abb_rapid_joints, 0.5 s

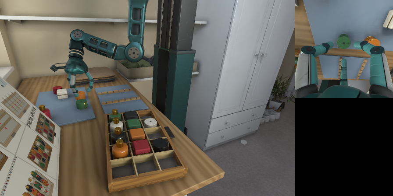R joints 26 -4 112 41 -104 102, 356 -56 859, 1 -1 -100, -44 -90 0, 61, tips 0 -39 152, 34 19 152, -34 19 152. Torso joints 749. Base. Camera 382 768 1179, -39 -82 -42, -91 42 3
MoveAbsJ [25.7,-4.0,112.4,41.2,-103.6,101.9], vmax, fine, tool0;
g_MoveTo 61.5;
Set_thumb [0.0,-39.4,152.2];
Set_index [33.6,19.4,152.5];
Set_middle [-33.7,19.5,152.1];
Set_torso [749.1];
Set_base [0.0,0.0,0.0];

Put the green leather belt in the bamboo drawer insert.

MoveAbsJ [25.9,-3.9,110.5,41.3,-103.3,99.5], vmax, fine, tool0;
g_MoveTo 61.7;
Set_thumb [0.0,-39.5,152.2];
Set_index [33.6,19.1,152.4];
Set_middle [-33.8,19.6,152.0];
